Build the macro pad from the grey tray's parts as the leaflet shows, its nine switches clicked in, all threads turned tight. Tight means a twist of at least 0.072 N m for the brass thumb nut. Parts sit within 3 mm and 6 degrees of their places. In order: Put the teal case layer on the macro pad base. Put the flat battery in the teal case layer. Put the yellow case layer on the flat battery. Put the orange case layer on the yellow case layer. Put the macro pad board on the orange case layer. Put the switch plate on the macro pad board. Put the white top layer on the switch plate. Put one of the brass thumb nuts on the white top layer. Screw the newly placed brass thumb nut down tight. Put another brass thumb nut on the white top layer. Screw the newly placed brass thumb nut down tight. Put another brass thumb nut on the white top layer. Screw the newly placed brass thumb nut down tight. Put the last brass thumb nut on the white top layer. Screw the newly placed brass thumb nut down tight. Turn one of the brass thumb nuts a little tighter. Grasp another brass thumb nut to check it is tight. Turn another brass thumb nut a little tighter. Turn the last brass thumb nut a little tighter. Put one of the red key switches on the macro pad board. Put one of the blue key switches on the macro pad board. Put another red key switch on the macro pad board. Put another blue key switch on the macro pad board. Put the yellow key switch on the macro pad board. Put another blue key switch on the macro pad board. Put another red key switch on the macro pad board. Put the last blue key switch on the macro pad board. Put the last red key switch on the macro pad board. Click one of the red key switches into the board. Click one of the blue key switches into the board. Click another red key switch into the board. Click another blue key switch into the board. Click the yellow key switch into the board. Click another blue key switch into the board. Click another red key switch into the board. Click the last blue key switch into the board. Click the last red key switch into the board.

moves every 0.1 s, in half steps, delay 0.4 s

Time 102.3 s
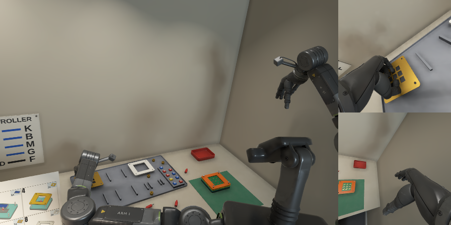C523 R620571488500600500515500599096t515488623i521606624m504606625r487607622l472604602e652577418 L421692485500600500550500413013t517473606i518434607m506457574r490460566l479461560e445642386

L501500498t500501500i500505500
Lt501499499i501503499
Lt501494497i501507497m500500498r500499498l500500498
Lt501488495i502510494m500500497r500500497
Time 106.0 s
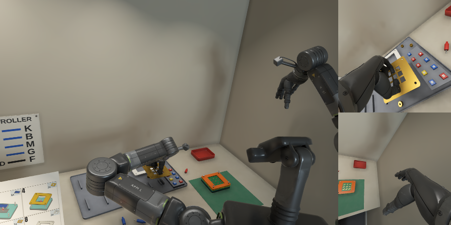C523 R620571488500600500515500599096t515488623i521606624m504606625r487607622l472604602e652576418 L502675494499600500547500412010t517471607i518437608m506455562r490457556l478458551e455625418

L622496511e591478572
L623496509e598482568
L623496509501502498500e603488561
L625498509e607490554
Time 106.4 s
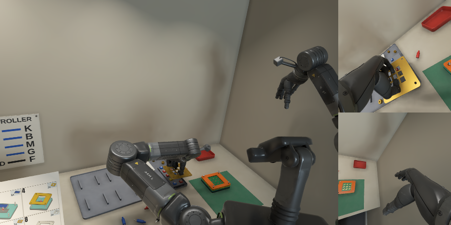C523 R620571488500600500515500599096t515488623i521606624m504606625r487607622l472604602e652577418 L527675496500600500546500411010t517471607i518437608m506455562r490457556l478458551e469618435

L617502509
L602512508500502500500
L578520505
L549522503
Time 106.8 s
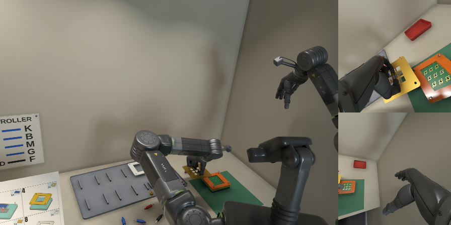C523 R620571488500600500515500599096t515488623i521606624m504606625r487607622l472604602e652577418 L551675499500600500544500410010t517471607i518437608m506455562r490457556l478458551e488614449

L525516501
L508508500
L501500498
hold
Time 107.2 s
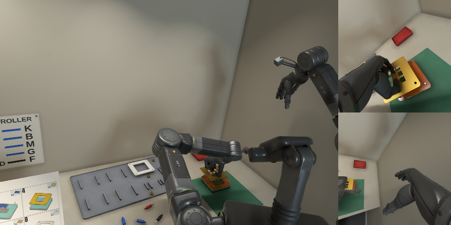C523 R621571488500600500515500599096t515488623i521606624m504606625r487607622l472604602e652576418 L571678501500600500543500410010t517471607i518437608m506455562r490457556l478458551e507615457

hold
hold
hold
hold
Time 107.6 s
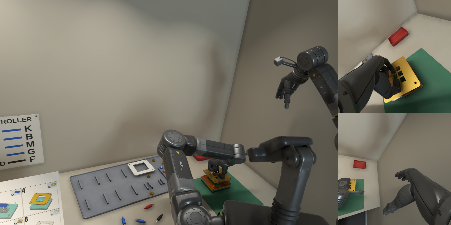C523 R620571488500600500515500599096t515488623i521606624m504606625r487607622l472604602e652576418 L575680501500600500543500410010t517471607i518437608m506455562r490457556l478458551e510617458

L498498499
hold
hold
hold
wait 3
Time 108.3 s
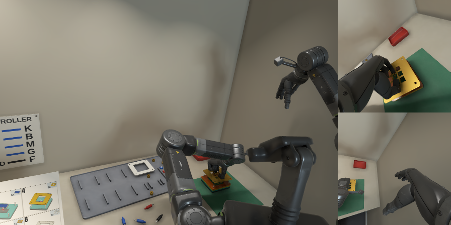C523 R620571488500600500515500599096t515488623i521606624m504606625r487607622l472604602e652576418 L574680501500600500543500410010t517471607i518437608m506455562r490457556l478458551e509617458

L499502497501500496500
L499508497502500494500
L499516497502500492500
L499520497505502491500e485512500
L499518497e492506500
L499514497
L501512498
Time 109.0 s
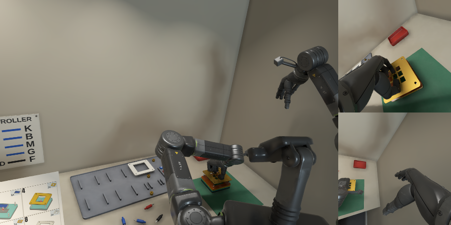C523 R620571488500600500515500599096t515488623i521606624m504606625r487607622l472604602e652576418 L574682501503600501543499410010t517471607i518437608m506455562r490457556l478458551e508618458

L501516498
L501512498
L501508498
hold
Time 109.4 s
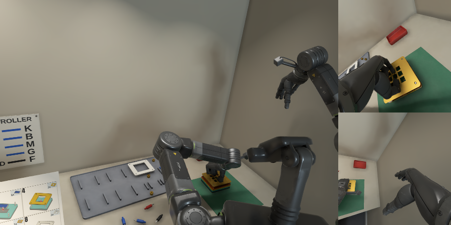C523 R620571488500600500515500599096t515488623i521606624m504606625r487607622l472604602e652576418 L574685501506600502542499409010t517471607i518437608m506455562r490457556l478458551e507619458

hold
hold
L501498498t501490495i502510495
Lt500496499i500504499
